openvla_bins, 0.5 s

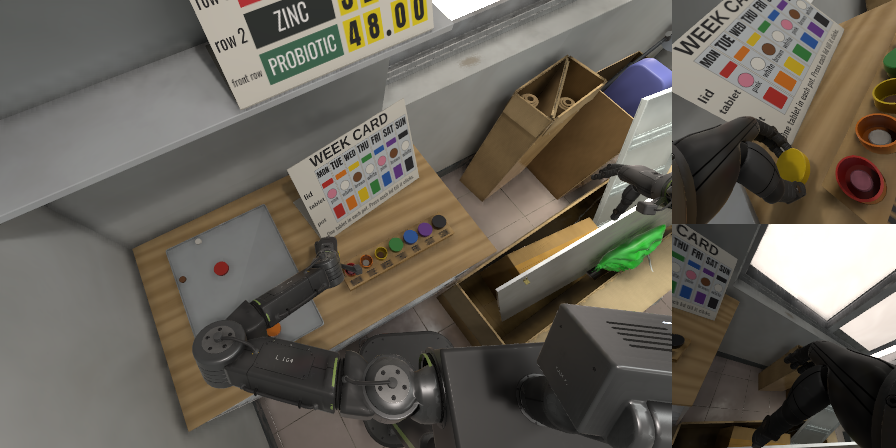R 594 -62 702, 3 39 92, -6 -92 39, 81, tips 13 -10 103, 18 89 104, 3 90 105, -11 90 102, -24 88 86. L -12 93 981, 2 39 92, 8 92 -39, 39, tips 13 -11 105, 20 -62 106, 5 -63 105, -8 -34 48, -18 -35 43. Base. Camera 1009, -3 -39 -92

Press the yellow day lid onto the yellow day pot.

128 128 128 128 128 128 255 128 128 128 128 128 128 128 128 128 128 128 128 128 128 128 213 122 128 129 137 151 77 128 128 128 128 128 128 128 128 128 128 128 128 128 128 128 128 128 128
